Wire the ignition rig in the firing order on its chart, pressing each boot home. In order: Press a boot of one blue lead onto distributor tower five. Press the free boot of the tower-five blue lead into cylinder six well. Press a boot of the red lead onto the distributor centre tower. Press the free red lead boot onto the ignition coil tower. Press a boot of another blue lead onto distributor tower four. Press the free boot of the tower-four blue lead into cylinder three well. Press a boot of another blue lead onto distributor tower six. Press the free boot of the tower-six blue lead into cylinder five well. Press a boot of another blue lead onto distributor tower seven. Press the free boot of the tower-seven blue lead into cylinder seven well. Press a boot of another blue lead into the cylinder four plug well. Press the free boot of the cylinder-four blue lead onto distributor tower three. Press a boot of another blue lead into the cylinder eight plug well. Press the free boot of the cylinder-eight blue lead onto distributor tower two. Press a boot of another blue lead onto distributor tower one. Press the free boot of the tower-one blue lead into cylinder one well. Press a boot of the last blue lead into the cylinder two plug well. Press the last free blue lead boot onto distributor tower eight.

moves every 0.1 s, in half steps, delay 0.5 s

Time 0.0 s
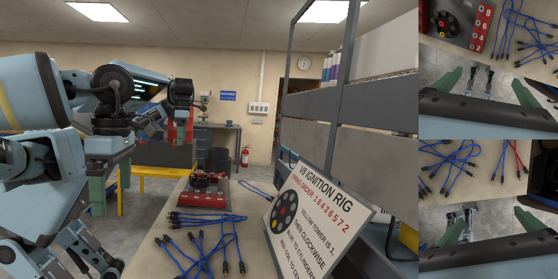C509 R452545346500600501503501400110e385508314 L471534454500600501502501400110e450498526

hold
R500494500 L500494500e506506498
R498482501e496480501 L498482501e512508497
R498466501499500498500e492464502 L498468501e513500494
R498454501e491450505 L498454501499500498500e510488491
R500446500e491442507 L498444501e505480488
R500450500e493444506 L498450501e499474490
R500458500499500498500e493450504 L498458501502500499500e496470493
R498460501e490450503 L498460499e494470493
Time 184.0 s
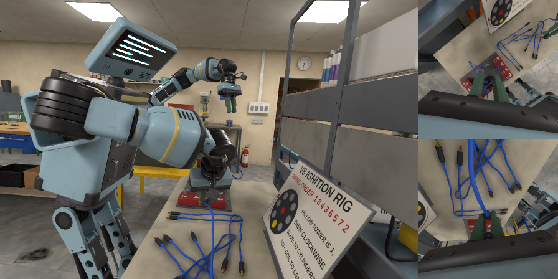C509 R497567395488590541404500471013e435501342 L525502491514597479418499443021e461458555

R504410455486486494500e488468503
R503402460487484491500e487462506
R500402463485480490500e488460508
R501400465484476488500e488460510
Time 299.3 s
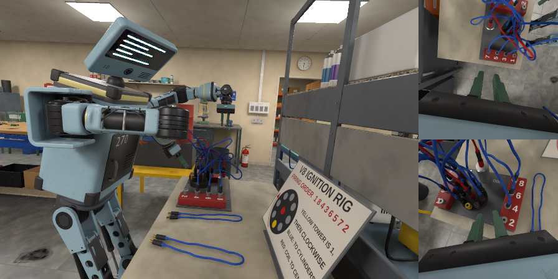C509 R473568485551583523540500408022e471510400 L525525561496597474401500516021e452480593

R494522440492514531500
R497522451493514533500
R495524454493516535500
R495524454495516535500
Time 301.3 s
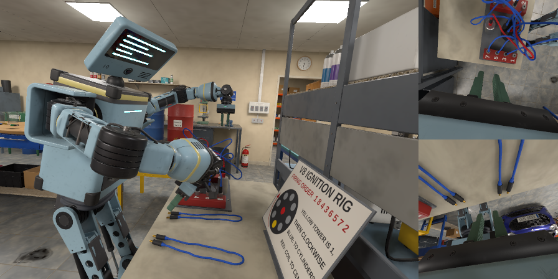C509 R467586418440579509484500401022e450523357 L525525561496597474401500516021e452480593

hold
hold
hold
R485514500500498500500
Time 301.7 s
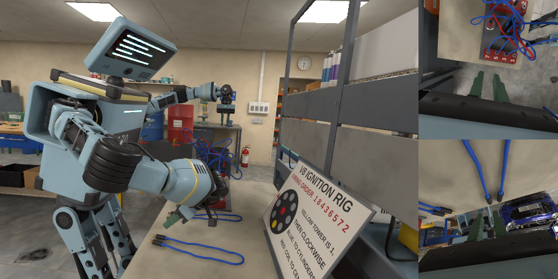C509 R466597409431571516478500402022e448530356 L525525560496597474401500516021e452480593

R473530501501496502500
R477534500
R490526501
R496516501
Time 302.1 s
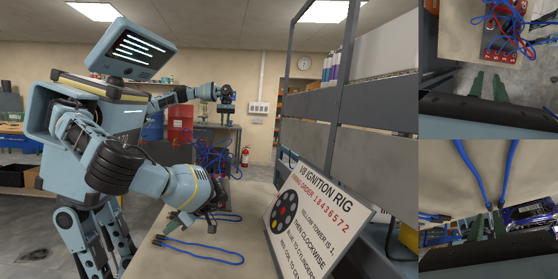C509 R466601409431571515478500402022e448531357 L525525561496597474401500516021e452480593

hold
hold
R502502499499498498479
hold
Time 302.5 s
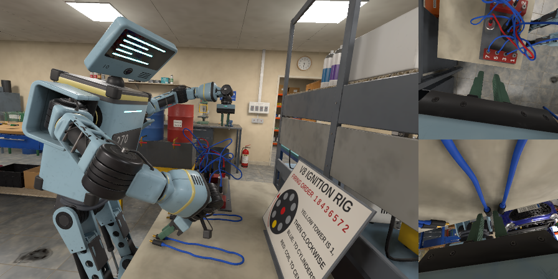C509 R462606409430570514480500402022e447533357 L525525561496597474401500516021e452480593

R500502500498500501500
R499502498
hold
hold
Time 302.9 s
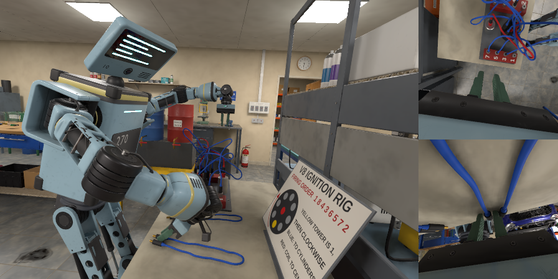C509 R462608409430570514480500402021e447534357 L525525561496597474401500516021e452480593

R506474498498500494500
R515446500497500490500
R526428505499500488500
R533428507498496486500e509456495
R538438508497492480500e512456499
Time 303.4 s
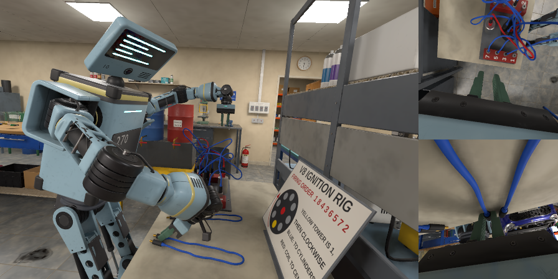C509 R462608409430570514481500402014e447534357 L525525561496597474401500516021e452480593

R538452508495488474500
R536462509494484472500
R536464509496484470500
R534466509498484469500
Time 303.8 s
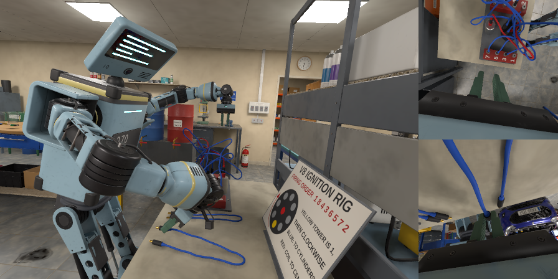C509 R465598409435575513481500402014e447529355 L525525560496597474401500516021e452480593

R533466507498484469500
R533466507500484471500
R535466507500484471500
R536466509502486468500
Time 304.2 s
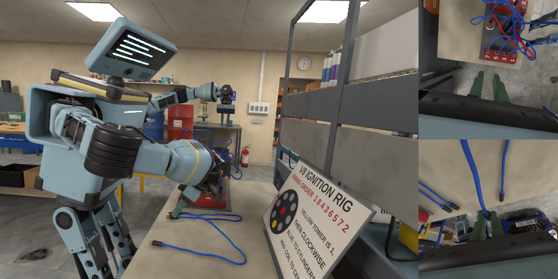C509 R473587411449586505490500401014e449520355 L525525561496597474401500516021e452480593

R534466509502486468500
R534466509502484470500e494476493
R533466516505484472500e497476497
R533462528505486474500
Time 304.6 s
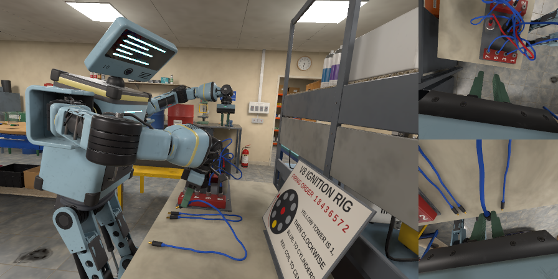C509 R481579413469595499502500400014e449515354 L525525561496597474401500516021e452480593

R528460542504488476500
R515466560504486478500
R500476575504484478500
R490484577506482476500
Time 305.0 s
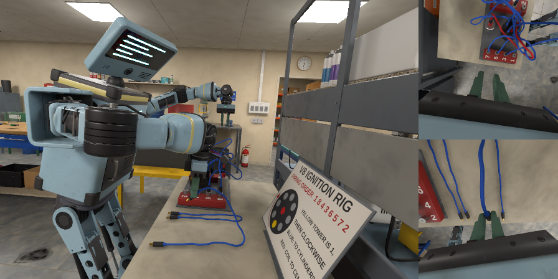C509 R489571415492600499514500401014e448510353 L525525561496597474401500516021e452480593

R483490573508482475500
R478494570510480475500
R478496570511480474500e514500519
R479496572512480476500
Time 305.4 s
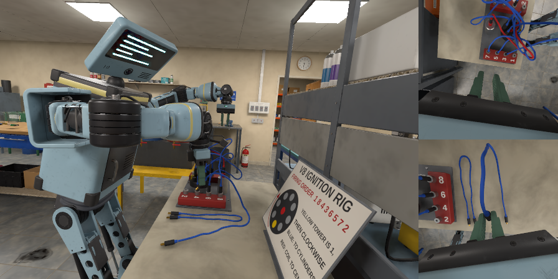C509 R494563424511599503524500403014e450506355 L525525561496597474401500516021e452480593

R480494572512478476500
R480496572512478476500
R480498572514480477500
R480502578513484480500
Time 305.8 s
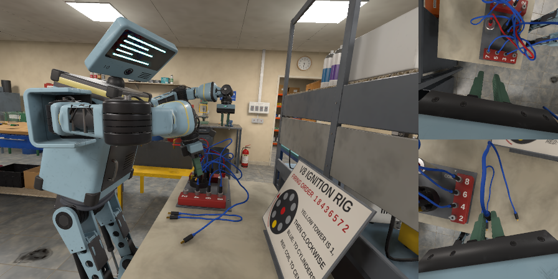C509 R490561441528595511538499407014e454507360 L525525561496597474401500516021e452480593

R481504588510488485500e534518563
R483510596507488488500e536516577
R485514597508488490500e533522580
R487518595509488489500e526530580
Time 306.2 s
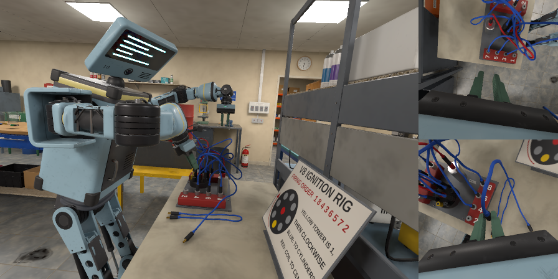C509 R485560457542587525552500415014e458508366 L525525561496597474401500516021e452480593

R489520594509488487500e519532578
R493524593507488488500e513532577
R495530588508488490500e507534571
R501536570
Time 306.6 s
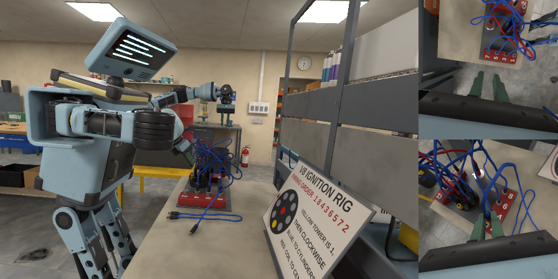C509 R481561476549579537561499421014e465513379 L525525560496597474401500516021e452480593

R507540548
R512544530502498499500
R514542519
R510524508
